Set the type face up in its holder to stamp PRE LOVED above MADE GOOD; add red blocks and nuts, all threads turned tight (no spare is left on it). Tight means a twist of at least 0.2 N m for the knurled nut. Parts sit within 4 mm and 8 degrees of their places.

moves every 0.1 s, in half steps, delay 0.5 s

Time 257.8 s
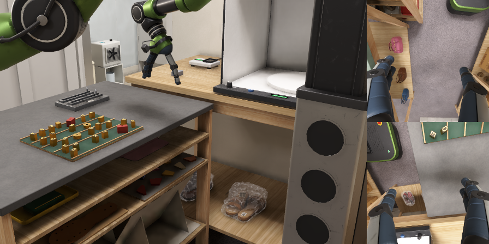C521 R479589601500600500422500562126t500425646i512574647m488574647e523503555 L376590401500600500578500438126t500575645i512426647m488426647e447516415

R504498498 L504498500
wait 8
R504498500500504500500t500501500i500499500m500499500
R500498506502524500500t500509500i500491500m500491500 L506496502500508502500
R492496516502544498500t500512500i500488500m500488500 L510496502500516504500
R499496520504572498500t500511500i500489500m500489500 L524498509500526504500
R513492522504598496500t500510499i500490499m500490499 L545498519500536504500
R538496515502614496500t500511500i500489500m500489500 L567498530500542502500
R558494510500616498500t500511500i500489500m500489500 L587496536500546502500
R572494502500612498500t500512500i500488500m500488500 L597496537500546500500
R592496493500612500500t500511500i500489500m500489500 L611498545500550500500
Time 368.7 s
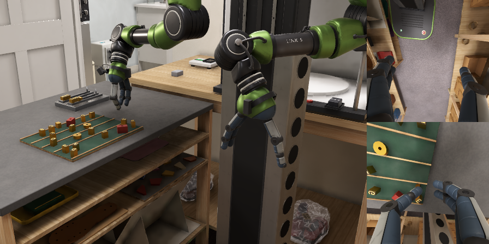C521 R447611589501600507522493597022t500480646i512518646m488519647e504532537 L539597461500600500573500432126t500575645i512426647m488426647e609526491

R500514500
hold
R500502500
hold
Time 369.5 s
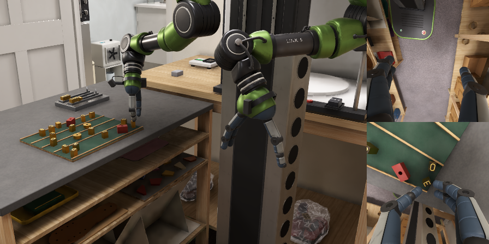C521 R456618581500600506502494600022t500480646i512518646m488519647e508530533 L539597461500600500573500432126t500575645i512426647m488426647e609526491

hold
R500500502
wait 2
R498506502
R498510504498502500500
R498520504
R498524502t500505500i500496500m500495500
R498524502
R500520500t500505500i500495500m500494500
Rt500501500i500499500m500499500
Rt500504498i500498499m500498499
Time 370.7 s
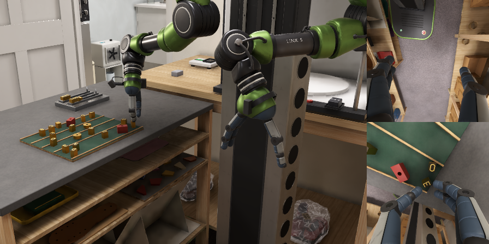C521 R456619581500600506502494600022t500480646i512518646m488519647e507531534 L539597461500600500573500432126t500575645i512426647m488426647e609526491

Ri500497499m500498499
Rt500505499i500496499m500497499
Rt500503499
hold
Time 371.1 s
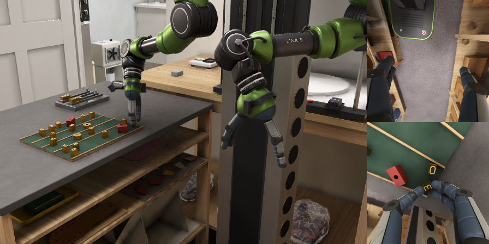C521 R456623582500600506502494600013t500484646i512515647m488514647e506531535 L539597461500600500573500432126t500575645i512426647m488426647e609526491

Ri500495498
hold
R500496502
R500486502502500500500
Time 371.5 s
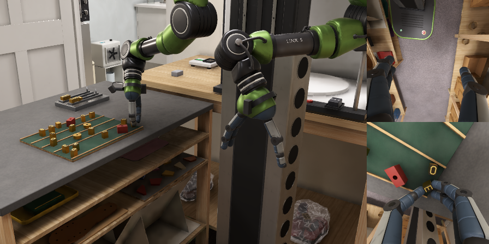C521 R456623581500600506502494600011t500486645i512516647m488512646e506531535 L539597461500600500573500432126t500575645i512426647m488426647e609526491

R500472500
R500460500504498500500
R498460500504494500500
R496472504504486500500
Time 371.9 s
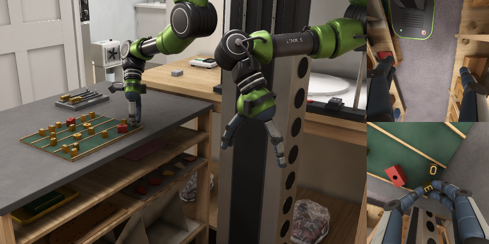C521 R456623581500600506502494600010t500486645i512515646m488511646e506531535 L539597461500600500573500432126t500575645i512426647m488426647e609526491

R490486508504470500500
R480494515502448500500
R471498523502422500500
R461500529502398500500
